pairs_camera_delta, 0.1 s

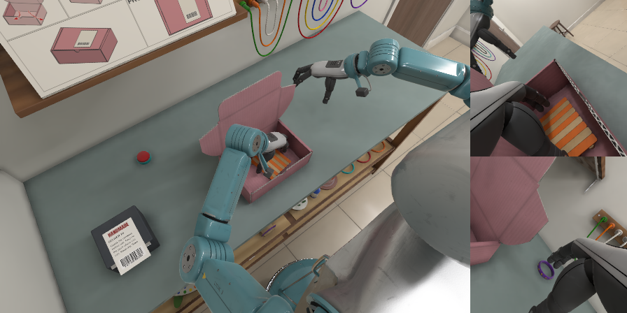R 234 -202 852, -18 44 88, -86 -51 8, 92, tips 15 -7 124, 21 101 126, 4 100 125. L 112 6 834, 3 51 86, -72 61 -33, 95, tips 15 10 124, 21 -99 125, 4 -100 125. Base. Camera 1547, -2 -52 -86

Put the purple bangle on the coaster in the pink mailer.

R: position x=-36 y=-29 z=+19 rotation rx=-1.4 ry=+4.8 rz=+2.4 grip=+1 thumb thumb_x=+0 thumb_y=+0 thumb_z=+0 index index_x=+0 index_y=+0 index_z=+0 middle middle_x=+0 middle_y=+1 middle_z=+0 | L: position x=-2 y=-20 z=-35 rotation rx=+0.0 ry=+0.0 rz=-0.1 grip=+1 thumb thumb_x=+0 thumb_y=+3 thumb_z=-1 index index_x=+0 index_y=-6 index_z=-1 middle middle_x=+0 middle_y=-6 middle_z=+0 | base forward=+0 left=+0 turn_left=+0.0
